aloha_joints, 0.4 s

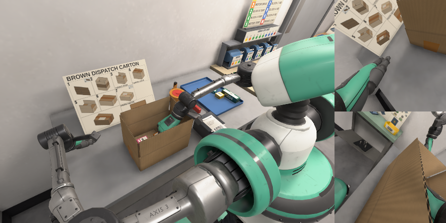R joints 99 15 -100 103 87 -46 -1, 379 147 57, -1 -5 -100, 2 100 -5, 52, tips 15 13 124, 24 80 126, 6 81 126, -10 40 63, -22 40 56. L joints 26 94 -23 93 102 -60 -24, 461 499 83, -21 10 -97, -90 37 23, 30, tips 55 -104 74, 27 -144 97, 5 -153 102, -17 -145 97, -39 -123 85. Torso joints 193. Base. Camera -10 469 692, 59 -46 -66, -56 -82 7
[0.454, 1.636, -0.402, 1.631, 1.777, -1.047, -0.415, 0.31, 0.055, -0.104, 0.074, 0.027, -0.144, 0.097, 0.005, -0.153, 0.102, -0.017, -0.145, 0.097, -0.039, -0.123, 0.085, 1.732, 0.264, -1.742, 1.794, 1.521, -0.810, -0.018, 0.54, 0.015, 0.013, 0.124, 0.024, 0.080, 0.126, 0.006, 0.081, 0.126, -0.010, 0.040, 0.063, -0.022, 0.040, 0.056, 0.193, 0.000, 0.000, 0.000]

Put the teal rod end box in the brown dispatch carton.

[0.454, 1.639, -0.403, 1.632, 1.780, -1.045, -0.415, 0.31, 0.055, -0.103, 0.075, 0.027, -0.143, 0.097, 0.005, -0.153, 0.102, -0.017, -0.145, 0.097, -0.040, -0.123, 0.085, 1.834, 0.280, -1.638, 1.821, 1.644, -0.915, -0.018, 0.55, 0.015, 0.013, 0.124, 0.024, 0.081, 0.126, 0.006, 0.081, 0.126, -0.010, 0.040, 0.065, -0.021, 0.039, 0.060, 0.193, 0.000, 0.000, 0.000]
